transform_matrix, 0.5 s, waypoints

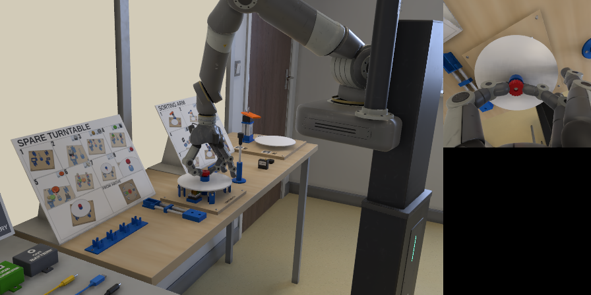R 480 163 884, 0 1 -100, -29 -96 -1, 22, tips 0 -26 157, 30 95 176, 0 19 159, -30 95 176. Base. Camera -430 1189 1356, 61 -75 -27, -77 -64 3
matrix: 0.956 -0.292 0.003 0.480 -0.292 -0.956 0.008 0.163 0.000 -0.008 -1.000 0.884; gripper: 0.022; thumb: 0.000 -0.026 0.157; index: 0.030 0.095 0.176; middle: 0.000 0.019 0.159; ring: -0.030 0.095 0.176
base: 0.000 0.000 0.000

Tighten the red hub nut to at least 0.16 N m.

matrix: 0.797 -0.605 0.001 0.479 -0.605 -0.796 0.011 0.163 -0.006 -0.009 -1.000 0.884; gripper: 0.007; thumb: 0.000 -0.013 0.151; middle: 0.000 -0.002 0.148; ring: -0.030 0.096 0.176
base: 0.000 0.000 0.001
